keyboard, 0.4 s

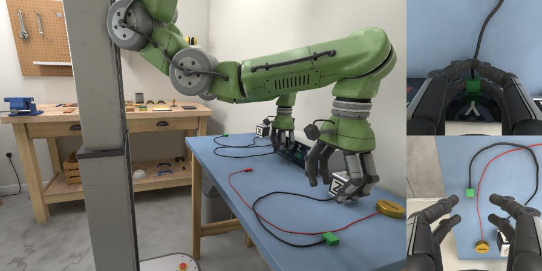R 274 219 380, 0 100 0, -29 0 96, 46, tips 18 -31 147, 18 31 147, -18 31 147, -18 -31 147. L 333 300 822, 1 100 -4, -27 4 96, 0, tips 19 1 146, 18 -8 147, -18 -17 146, -18 15 145. Base. Camera 350, 1 29 96, 100 -2 0

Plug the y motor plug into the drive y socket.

R> a1 L> d11 r2 w3
